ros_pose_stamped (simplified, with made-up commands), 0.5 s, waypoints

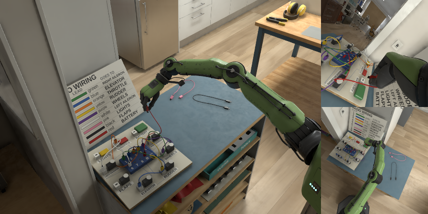R 486 -666 1036, 29 -2 -96, 92 30 27, 1, tips 18 36 125, 16 58 126, 7 45 62, -10 43 56. Base. Camera 764 335 1941, -24 -71 -66, -93 36 -4
pose: {position: {x: 0.4859, y: -0.6662, z: 1.0364}, orientation: {x: 0.586, y: 0.797, z: 0.077, w: 0.124}}
gripper: {position: 0.0007}
thumb: {thumb_x: 0.0177, thumb_y: 0.0359, thumb_z: 0.1247}
index: {index_x: 0.0157, index_y: 0.0580, index_z: 0.1258}
middle: {middle_x: 0.0067, middle_y: 0.0452, middle_z: 0.0622}
ring: {ring_x: -0.0099, ring_y: 0.0430, ring_z: 0.0558}
base: {forward: 0.0000, left: 0.0000, turn_left: 0.000}

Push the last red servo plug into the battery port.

pose: {position: {x: 0.5526, y: -0.6598, z: 0.9964}, orientation: {x: 0.565, y: 0.791, z: -0.070, w: 0.223}}
gripper: {position: 0.0000}
thumb: {thumb_x: 0.0177, thumb_y: 0.0579, thumb_z: 0.1167}
index: {index_x: 0.0202, index_y: 0.0362, index_z: 0.1169}
middle: {middle_x: 0.0066, middle_y: 0.0453, middle_z: 0.0631}
ring: {ring_x: -0.0099, ring_y: 0.0432, ring_z: 0.0564}
base: {forward: -0.0001, left: 0.0000, turn_left: 0.000}
